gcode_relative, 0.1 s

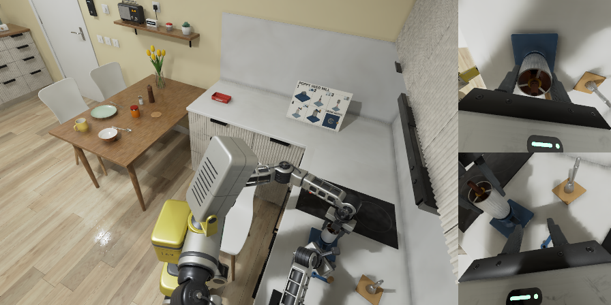R 544 40 128, 66 35 -66, 47 -88 0, 50. L 581 170 129, 0 0 -100, 86 -52 0, 58. Base. Camera 143 -414 1058, -6 74 -68, 99 13 6

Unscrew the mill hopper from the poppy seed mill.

T2 G91 G1 X0.0 Y-0.2 Z0.4 A0.0 B0.0 C11.7 S47.5
